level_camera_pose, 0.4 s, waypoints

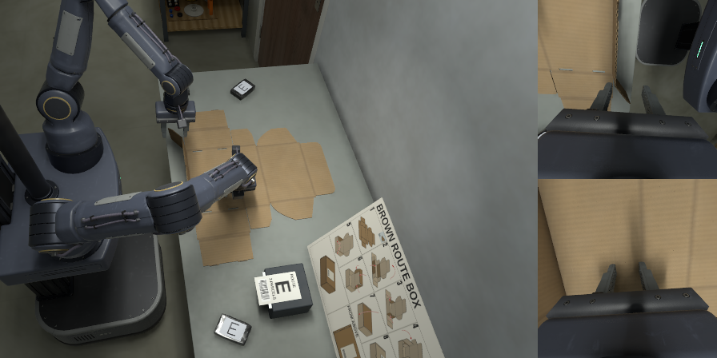R 22 1160 694, -6 97 25, 98 0 21, 40. L -169 1058 835, -9 100 -2, -97 -9 -21, 52. Base. Camera 1177, 10 84 54, 99 -12 0
R506790424494597525598500521040 L458765459491600498403491479052 B500500500

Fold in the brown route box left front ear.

R505793423492597525598502522040 L434764470468594493408467480052
